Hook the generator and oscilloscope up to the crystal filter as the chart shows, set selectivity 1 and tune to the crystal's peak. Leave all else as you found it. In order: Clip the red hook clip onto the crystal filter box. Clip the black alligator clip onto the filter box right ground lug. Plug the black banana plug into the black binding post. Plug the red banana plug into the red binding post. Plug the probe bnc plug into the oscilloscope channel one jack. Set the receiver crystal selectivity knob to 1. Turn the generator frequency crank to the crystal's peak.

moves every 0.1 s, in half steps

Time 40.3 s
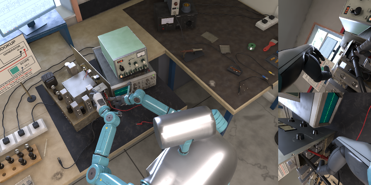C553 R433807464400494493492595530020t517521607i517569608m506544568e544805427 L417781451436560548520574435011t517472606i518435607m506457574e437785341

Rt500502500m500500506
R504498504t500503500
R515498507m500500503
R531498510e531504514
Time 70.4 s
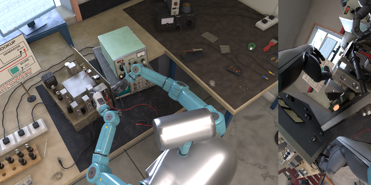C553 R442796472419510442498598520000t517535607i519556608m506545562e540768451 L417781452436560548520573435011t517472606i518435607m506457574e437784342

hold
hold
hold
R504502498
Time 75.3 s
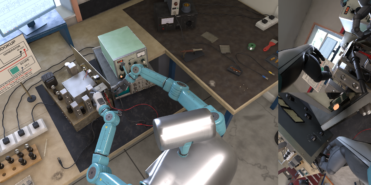C553 R442796471420510442498598520000t517535607i519556608m506545562e540768450 L416781452436560548520573435011t517472606i518435607m506457574e437784342

hold
hold
hold
Rt503514493
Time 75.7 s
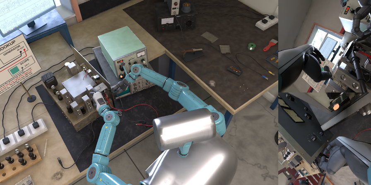C553 R442796471420510442498598520000t517535607i519556608m506545562e540768450 L416781452436560548520573435011t517472606i518435607m506457574e437784342

hold
R502500500
R506502498
R510502497504500498500
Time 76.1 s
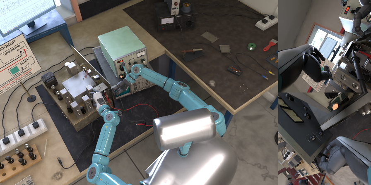C553 R442796471419511442499598520000t518535607i519556608m506545562e541768451 L416781452436560548520573435011t517472606i518435607m506457574e437784342

R510500495513502491500
R508498495521506486500
R506498498525506482500e519480513
R504498498526506480500
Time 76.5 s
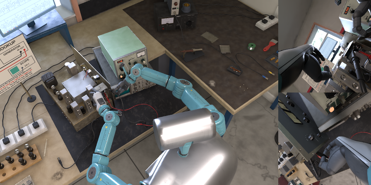C553 R444797470420528448510593535000t518535607i519556608m506545562e545767453 L417781452436560548520573435011t517472606i518435607m506457574e437784342

R500496498528506480500
R498496498528506480500
R498496500528508480500
R498498500528508480500
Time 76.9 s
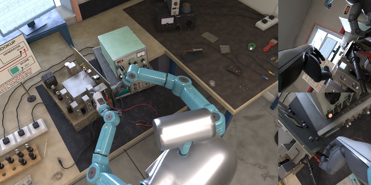C553 R444797471423550460525581552000t518535607i519555608m506545562e544762454 L416781452436560548520573435011t517472606i518435607m506457574e437784342

R496498500528506480500
R494496500527506482500
R494496502521506486500
R496498500513504491500
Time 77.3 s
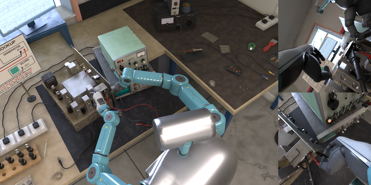C553 R443797472428564473536568564000t518535607i519555608m506545562e540758453 L416781452436560548520573435011t517472606i518435607m506457574e437784342

hold
R500500500502500498500
hold
hold
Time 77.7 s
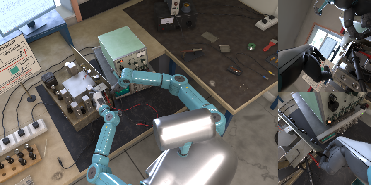C553 R443797472429566475538566565000t518535607i519555608m506545562e538757452 L416781452436560548520573435011t517472606i518435607m506457574e437784342

hold
hold
hold
hold
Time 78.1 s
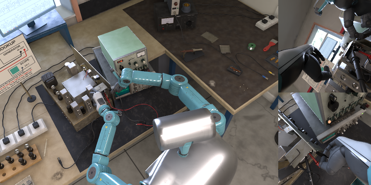C553 R443797472429566475538566565000t518535607i519555608m506545562e538757452 L416781452436560548520573435011t517472606i518435607m506457574e437784342

hold
R498500498498498498500
R496500498498496496500
R496500498498496496500
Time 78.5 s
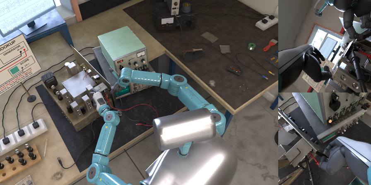C553 R442797471431567472537566565000t518535607i519555608m506545562e537757452 L416781452436560548520573435011t517472606i518435607m506457574e437784342

hold
hold
hold
hold
hold
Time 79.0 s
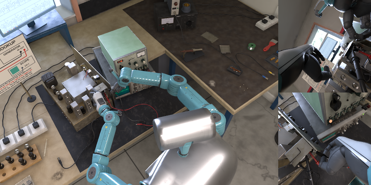C553 R442797471431567472537566565000t518535607i519555608m506545562e537756452 L416781452436560548520573435011t517472606i518435607m506457574e437784342

hold
R498498502t503514493i503485489
R494498504t503515492i503485488
R490498505
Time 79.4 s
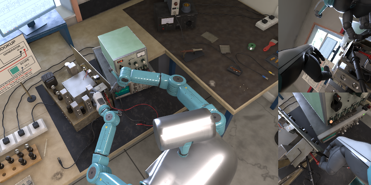C553 R442796472431567472537566565000t518535606i519555608m506545562e536756451 L416781452436560548520573435011t517472606i518435607m506457574e437784342

R491498507
R491496507
R491494507
hold
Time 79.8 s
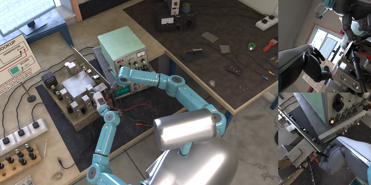C553 R441796472432567472538566565000t517535606i519556608m506545562e534756450 L417781452436560548520574435011t517472606i518435607m506457574e438784342

hold
hold
R496498504
R500498502
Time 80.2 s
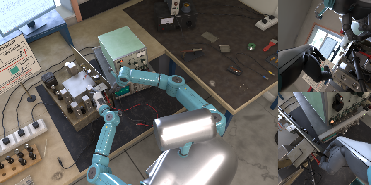C553 R441796472431567472537566565000t517535606i519556608m506545562e534756450 L417781452436560548520574435011t517472606i518435607m506457574e437784342

R504498500
R506500498
R506500498
hold
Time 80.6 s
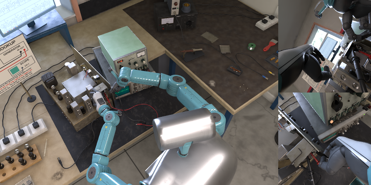C553 R442796472431567472537566565000t518535606i519555608m506545562e536756451 L416781452436560548520573435011t517472606i518435607m506457574e437784342

hold
hold
hold
hold
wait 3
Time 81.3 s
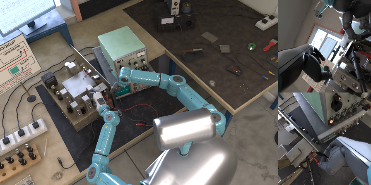C553 R442796472431567472537566565000t518535606i519555608m506545562e536756451 L416781452436560548520573435011t517472606i518435607m506457574e437784342

R508502493e511494507 L506498496498508494500t500502500i500498500
R517504487500498500500e523500512 L513494489495518488500
R524504476492492505500e537514515 L521490480493530483500t500501500
R526504468483484511500e546520518 L528490476488540479500
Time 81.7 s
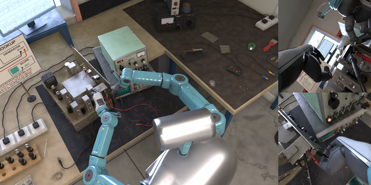C553 R445797469431565469535568565000t518535606i519555608m506545562e540757453 L420780450447566553517570430013t517473606i518433608m506457574e433783338

R519500466475478516500 L530490476486544475500
R512496469471474518500 L530492476486544475500
R508496469469472518500 L528494480486544475500
R506496469469472518500 L527496482486544473500e459432469
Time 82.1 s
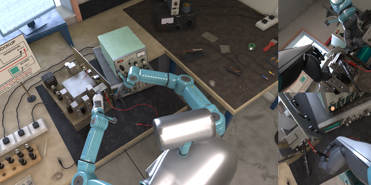C553 R448796461431548445515583554000t518535606i519555608m506545562e548762455 L427779445478578558504560420013t517473606i518433608m506457574e423774329

R506496471471472518500 L523498486488542475500
R504498472471474518500 L517502491488540477500e481444489
R504498472471474518500 L514506495488538477500e496472506
R504498472473476518500 L512506497488538475500e508496519
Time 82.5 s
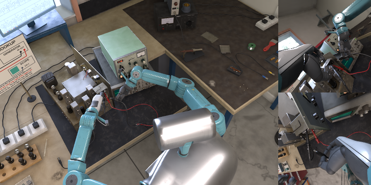C553 R449794454439525425494593536000t518535606i519555608m506545562e548767454 L433780443508585553490553416013t517473606i518433608m506457574e419763327

R504498470473474518500 L514508499486540475500e519516537
R503498468471472518500 L518510501486542475500e526514552
R503498468469472518500 L522516504490540477500
R503496466469472518500 L529522506493532483500
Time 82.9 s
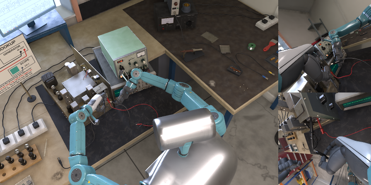C553 R450793446454501411475596513000t518535606i519555608m506545562e544772451 L437782442537585538474549417013t517473606i518433608m506457574e424765336

R503498468473476518500 L531528506495520488500
R502498474479480514500 L527526506
R501498484487488507500 L523526506
R499498492494494502500 L523526506
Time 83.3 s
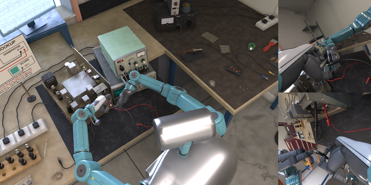C553 R451792441468482407465594494000t518535606i519555608m506545562e537774447 L443788443544583533469549418013t517473606i518433608m506457574e428768341

L521522506
L516518505
L508512501
L504504500
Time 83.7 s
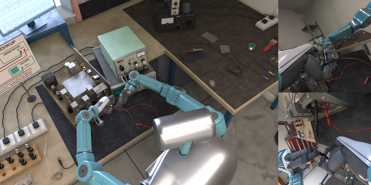C553 R451792441469482407465593493000t518535606i519555608m506545562e536773446 L447791444544583533469548418013t517473606i518433608m506457574e429771341

hold
hold
hold
Lm501499501
Lt500497500i500503500
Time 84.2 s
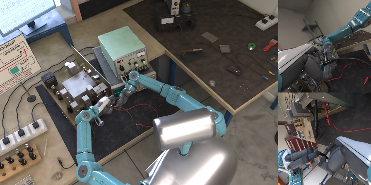C553 R451792441469482407465594493000t518535606i519555608m506545562e536773446 L447791444544584533469548418013t517473606i518433608m506456574e429771341

L498502502t500495500i500505500
L498504502
Li500505500m499500500
Li500505500
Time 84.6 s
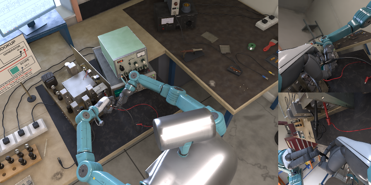C553 R451792441469482407465594493000t519535606i519556608m506545562e536773446 L447792444544584533469548418006t517468606i518439608m506456574e429771341

Lt500498500i500505500
Lt500498500i500505500
Lt500497500i500500499
Rt502514493i504484488 Lt500497500i500499500
Lt500501499i500501499
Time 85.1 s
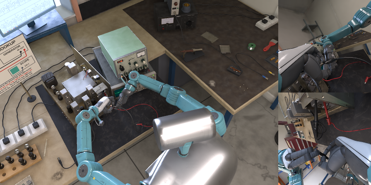C553 R451792441469482407465594493000t519535606i519555608m506545562e536773446 L447792444544584533469548418002t517465607i518441608m506456574e429771341

Lt501499499i501505499m500500499
Lt501497497i501507497m500500497
Lt501495497i501507497m500500497
Lm500500497
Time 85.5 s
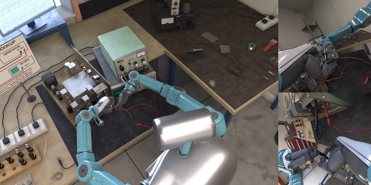C553 R451792440469482407465594493000t519535606i519555608m506545562e536773446 L447792445544583533469548418000t518465605i518443608m506456571e429771341

L500502500t500495498i501507497m500500497
Lm500500497
Lm500500497
Lm500500497
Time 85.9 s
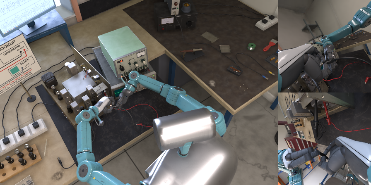C553 R451792440469482407465594493000t519535606i519556608m506545562e536773446 L447792445544583533469548418000t518465605i518443608m506456567e429771341

hold
Rt501509496i503489493 Lt501493497i502509495m500500497
Rt500502499i500497498 Lt501491496i502511494
Rt500499500i500501500 Lm500499498
Rt500498500i500501500 Lt501490495i503512493
